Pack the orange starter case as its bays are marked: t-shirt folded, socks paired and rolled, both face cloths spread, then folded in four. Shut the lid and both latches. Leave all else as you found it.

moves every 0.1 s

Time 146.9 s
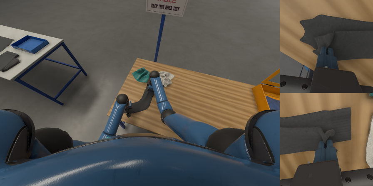C560 R525696368500600502532498595004e542642290 L471695320502600506598497519002e443653244 E500560

R491512510498500501500 L492512510496500502500
R495507507 L495507506
L498502502
hold
hold
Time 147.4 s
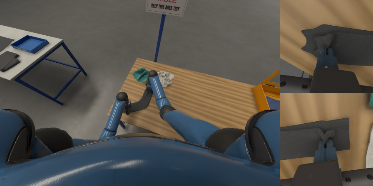C560 R522700371499600499532501595004e541639294 L468699323500600501598500519002e444653247 E500560

hold
hold
hold
hold
R499502500 L499502500
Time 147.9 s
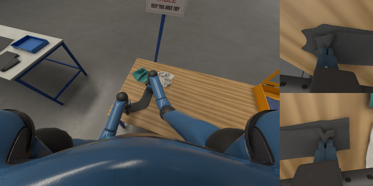C560 R522700371499600499532501595004e541639294 L468699323500600501598500519002e444653247 E500560

R499504501 L498505500
R499505502 L498506501499500500500
R499506502 L498506502
R499506502501500499500 L498506502
R499505502 L499505501
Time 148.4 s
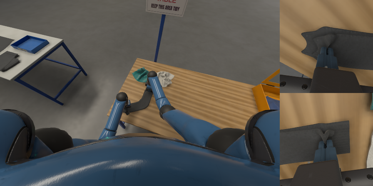C560 R522703372500600500532500595004e540639295 L467703324500600500598500519002e444653248 E500560

R499503501500500500500 L499503500
hold
hold
L500499500499500500500
hold
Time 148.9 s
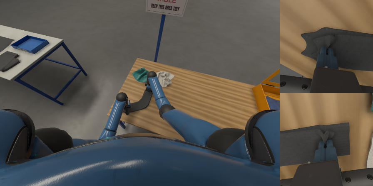C560 R521703373500600500532500595004e540638295 L467703324500600500598500519002e444653248 E500560

L500500500
hold
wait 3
R500501500
L500501500
R500501500500500500509 L500501500500500500511
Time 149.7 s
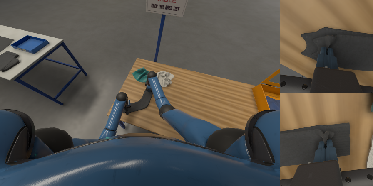C560 R521704373500600500532500595004e540638295 L467703324500600500598500519002e444653248 E500560

R501501502 L498500500
R501501504500500500515 L496500499500500500517
R502500504 L496500499
R502500503500500500520 L496500499500500500515
R501501503 L496500499
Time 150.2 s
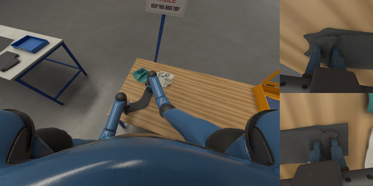C560 R522704374500600500532500595024e540637297 L465704324500600500598500519026e444653247 E500560

R501500503500500500506 L497500499500500500506
R501500503 L497500499
R501500503500500500506 L496500499500500500506
R501501503 L496501500
R501501503500500500506 L497501500500500500506
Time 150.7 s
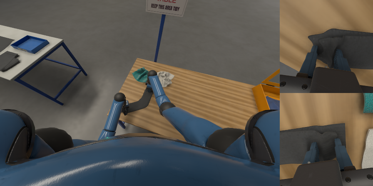C560 R522704376500600500532500595036e540636299 L463704324500600500598500519038e444653247 E500560

R501501503 L497501499
R501501503500500500506 L497502499500500500506
R501501503 L497501499
R501501503 L496500499
L497501500
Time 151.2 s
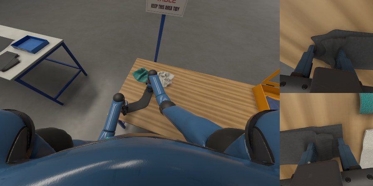C560 R523704378500600500532500595048e540634301 L461704323501600500598499519050e444653246 E500560

hold
hold
R501493500501500499500
R502486500502500499500
R502484500503500499500
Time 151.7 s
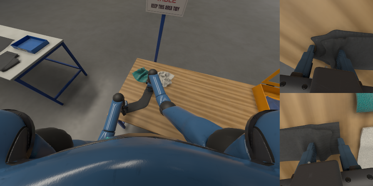C560 R523701378501600501532499595048e540635299 L461704323501600499598499519050e444653246 E500560

R502484500503500499500
R503485499503500499500
R504485499
R505487497502500499500
R507487496503500499500
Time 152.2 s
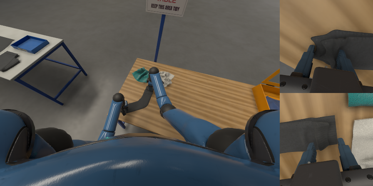C560 R525693377502600506532493594048e541638296 L461704323501600499598499519050e444653246 E500560

R509487493503500499500
R512488490503500499500
R516488487503500499500
R519488485503500499500
R521489483503500499500
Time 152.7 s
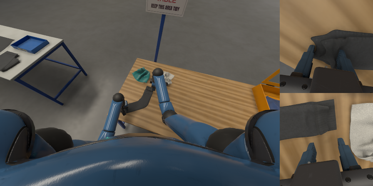C560 R532687372504599512532488594048e544644287 L461704323501600499598499519050e444653246 E500560

R523489480503500499500
R526489478503500498500
R528490476503500498500
R531491474503500499500
R533491472503500499500
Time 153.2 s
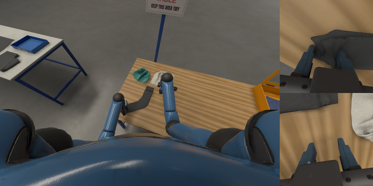C560 R548680359506598519532480593048e550650273 L461704323501600499598499519050e444653246 E500560

R535491469504501498500
R537492468504501498500
R538492467504500498500
R537493468503500498500
R523496480502500499500
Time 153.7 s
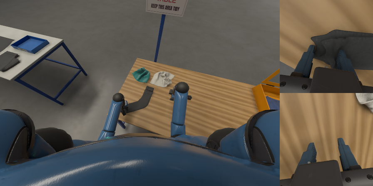C560 R568676341509596526531472591048e553653254 L461704323501600499598499519050e444653246 E500560

hold
R500500500
hold
hold
L500500500501500498500
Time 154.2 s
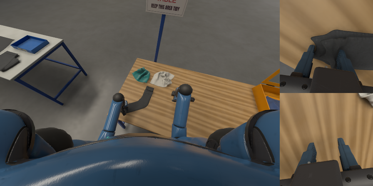C560 R570675339509596527531472591048e553653252 L461704323501600499598499519050e444653246 E500560

L500500500502499495500
L500500500502499494500
L500500500501500494500
L500500500
hold
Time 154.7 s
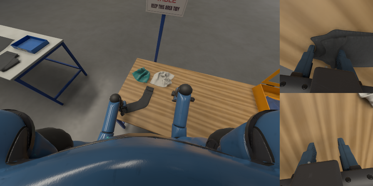C560 R570675339509596527531472591048e553653252 L461704323510600502598490519050e443653244 E500560

L500500500501500500500
hold
R500500500
L500501500
hold
L500502500
L500503500
L500503500500500500495
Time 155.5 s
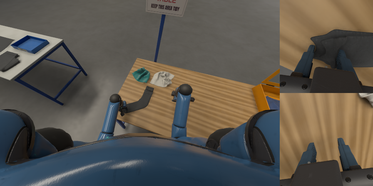C560 R570675340509596527531472591048e552653253 L461704323509600503598490519050e443653243 E500560

L501502500
L502502500500500499491
L503502500
L503502500500500500491
L503502501
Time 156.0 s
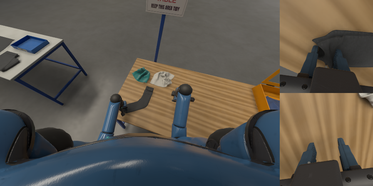C560 R570675339509596527531472591048e553653253 L462704323509600502598490519036e443653244 E500560

L502502501500500499494
L502502500
L502502500500500500495
L503502500
L503502500500500500495
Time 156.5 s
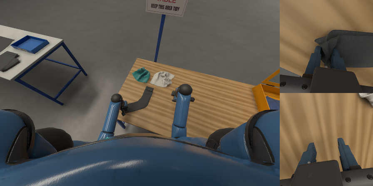C560 R570675339509596527531472591048e553653253 L463704324509600502598490519025e443653244 E500560

L503502500
L502502500500500500495
L502502500
L502502500500500500492
L503502501500500500492
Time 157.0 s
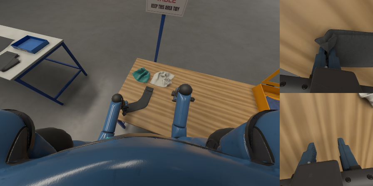C560 R570675339509596527531472591048e553653253 L465704324510599503598490519007e443653244 E500560

L503502501
L504502500
L504502500
L503502500
hold
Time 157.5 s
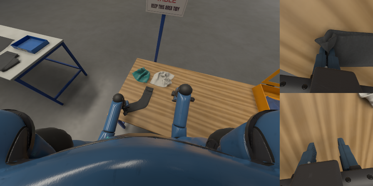C560 R570675339509596527531472591048e553653253 L466704324510600503598490519007e443653245 E500560

hold
hold
R500499500 L500503500
R500496500e500496500 Le500496500
R500492501e500492500 Le500492500
R500489501e500488500 Le500488499
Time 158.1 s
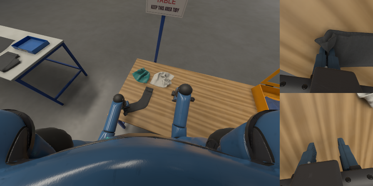C560 R570675340509596527531472591048e553654253 L466707324510599503598490519007e443654245 E500560

R500486500e500485500 Le500485499
R500483500e500483500 Le500483500
R500482500e500481500 Le500481500
R500481500e500480500 Le500480501
R500482500e500480500 Le500480501
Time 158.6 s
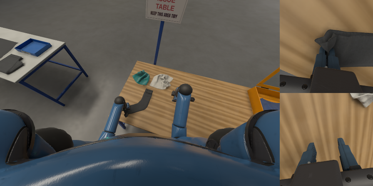C560 R570675339509596527531472591048e553654253 L466717324510600503598490519007e443655245 E500560

R500483500e500482500 Le500482501
R500484500e500484500 Le500484502
R500486500e500487500 Le500487502
R500490501e500490500 Le500490502
R500494501e500494501 L500502500
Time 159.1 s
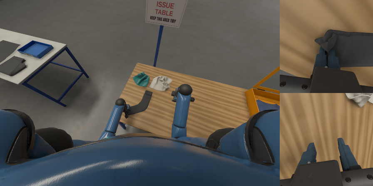C560 R570675340509596527531472591048e553654253 L466724325510599503598490519007e444654246 E500560

Re500497500
hold
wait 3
L500500500
L501498500499500504500
L502496500498500508500
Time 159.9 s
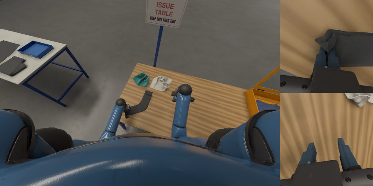C560 R570676339509596527531472591048e553653252 L466724324507600502598492519007e444653246 E500560

L503493500497500510500
L503492500497500511500
L504493501498500511500
L504494501498500510500
L504495501498500511500
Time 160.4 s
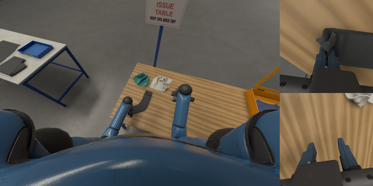C560 R570676339509596527531472591048e553653252 L468721325489599498598511519007e446653252 E500560

L504495501498500511500
L505495501497500511500
L506495501497500512500
L506496501497500512500
L506496501498500512500
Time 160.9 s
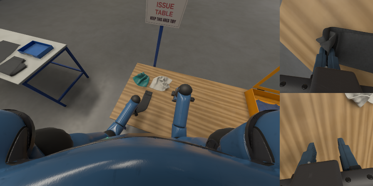C560 R570676339509596527531472591048e553653252 L471718325468595493593533518007e452652261 E500560

L506497501498500512500
L505498501498500511500
L505499501498500511500
L505500501498500511500
L506500501498500510500
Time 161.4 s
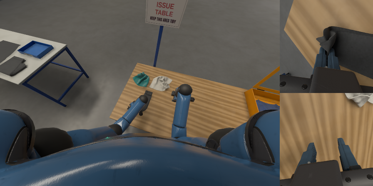C560 R570676339509596527531472591048e553653252 L474718326446584490582555516007e460649269 E500560

L506500501498500510500
L505501501498500510500
L505502501498500510500
L504503501498500509500
L505503500498500508500
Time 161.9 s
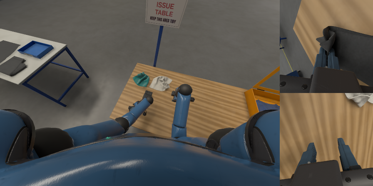C560 R570676339509596527531472591048e553653252 L477719326432572487570570514007e470643278 E500560

L503501500499500505500
hold
L500500500500500500500
hold
hold
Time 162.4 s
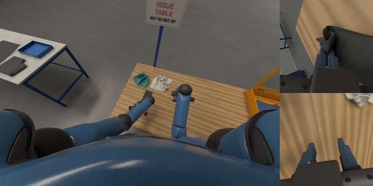C560 R570676339509596527531472591048e553653252 L478719326428568486567573513007e474641282 E500560

hold
L503501501500500499500
L507502501
L507502501500500499500
L505501501500500499503
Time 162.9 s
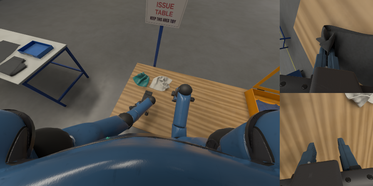C560 R570676339509596527531472591048e552653252 L480720327429569486568572513007e476639283 E500560

L503500501
L502499500500500500511
L501498500
L502498500
L504499500501500499500
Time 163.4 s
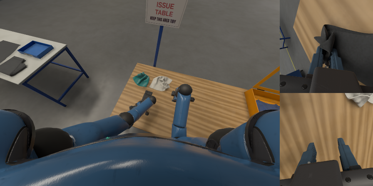C560 R570676339509596527531472591048e553653252 L481719327429569486568572513018e477639284 E500560

L508500501501500498500
L511501502500500496500
L513501503501500495503
L511501502501500495500
L509500502501500494505
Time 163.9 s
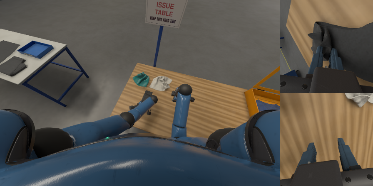C560 R570676339509596527531472591048e552653252 L487720328434574487573567514018e478638284 E500560

L504498501502500492500
L500495500502500491504
L498491499502500490500
L497488499502500488505
L497487499502500487500
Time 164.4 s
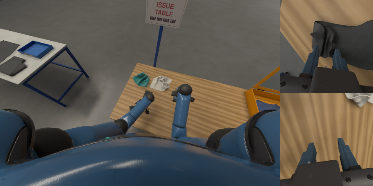C560 R570676339509596527531472591048e553653252 L487715328452587490585549516032e468646275 E500560

L497488500503500486503
L497490499503499486500
L496493499502499487503
L496496500502500488500
L496499499503500488500
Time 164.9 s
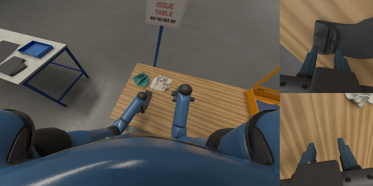C560 R570676339509596527531472591048e553653252 L485711328475597495595525519038e457650265 E500560

L495501499503500488500
L494501499502500488504
L494501499502500488500
L493501498503500487500
L492502498503500487500
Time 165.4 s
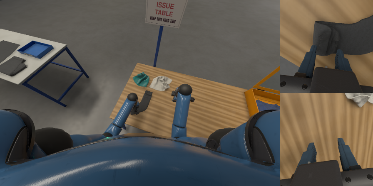C560 R570676339509596527531472591048e553653252 L482712327497600499598503519042e449653256 E500560

L491503498503500488503
L491505498502500488500
L492505498502500489500
L495503499502500493500
hold
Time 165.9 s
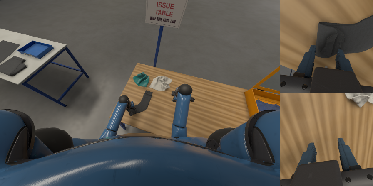C560 R570675339509596527531472591048e553653252 L478714327517598504597482519045e444653248 E500560

hold
hold
L496502502501500494495
L493504503502500487492
L492505503502500486500
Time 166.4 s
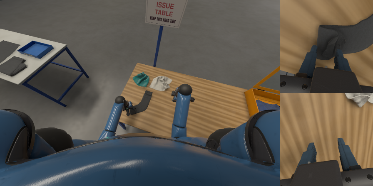C560 R570676339509596527531472591048e552653252 L476715327529596505594470519037e444653246 E500560

L493505503502500487496
L496506502502500489500
L498506502502500492500
L500506501501500494500
L501506501501500495500
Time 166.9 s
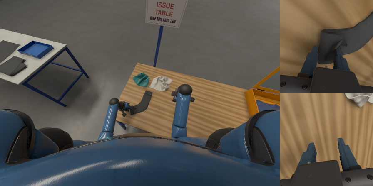C560 R570676339509596527531472591048e552653252 L475718329545589508587454517036e444653245 E500560

L502507500501500496500
L502507500501500497500
L502507500
L503505500501500499500
L503504500
